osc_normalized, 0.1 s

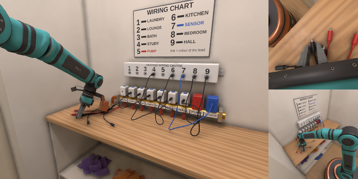R 661 177 17, -36 30 -88, 63 78 0, 19. Camera 80 -456 366, 88 41 -25, 42 -91 -2

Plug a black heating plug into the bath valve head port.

[0.000, 0.000, 0.000, 0.000, 0.000, 0.000, 0.65]
